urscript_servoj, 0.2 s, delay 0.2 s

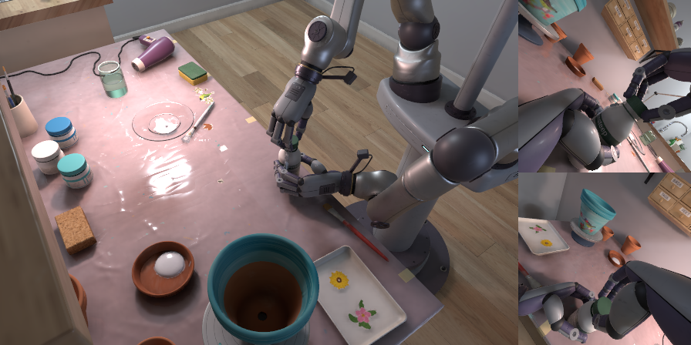R joints -23 36 115 -95 13 81, 549 8 146, 1 0 -100, 89 46 1, 28, tips 17 28 136, 24 71 138, 6 74 137, -13 67 134. L joints 9 67 114 139 77 -108, 554 -5 62, 32 -95 -5, -95 -32 2, 42, tips 17 -20 137, 25 -78 138, 6 -79 137, -14 -81 133. Camera 887 596 779, -26 -62 -74, -92 39 0
servoj([-0.4058, 0.6264, 2.0062, -1.6524, 0.2244, 1.4168]) # right
rq_move(187) # right
set_thumb([0.017, 0.028, 0.136]) # right
set_index([0.024, 0.071, 0.138]) # right
set_middle([0.006, 0.074, 0.137]) # right
set_ring([-0.013, 0.067, 0.134]) # right
servoj([0.1654, 1.1698, 1.9846, 2.4227, 1.3381, -1.8933]) # left
rq_move(153) # left
set_thumb([0.017, -0.020, 0.137]) # left
set_index([0.025, -0.078, 0.138]) # left
set_middle([0.006, -0.079, 0.137]) # left
set_ring([-0.014, -0.081, 0.133]) # left

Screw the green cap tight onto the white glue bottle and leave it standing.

servoj([-0.4924, 0.6552, 2.0067, -1.6240, 0.4784, 1.7599]) # right
rq_move(223) # right
set_thumb([0.018, 0.054, 0.128]) # right
set_index([0.023, 0.056, 0.133]) # right
set_middle([0.005, 0.062, 0.133]) # right
set_ring([-0.014, 0.068, 0.134]) # right
servoj([0.1660, 1.1695, 1.9842, 2.4215, 1.3370, -1.8906]) # left
rq_move(188) # left
set_thumb([0.020, -0.055, 0.126]) # left
set_index([0.023, -0.056, 0.132]) # left
set_middle([0.005, -0.067, 0.134]) # left
set_ring([-0.015, -0.076, 0.133]) # left
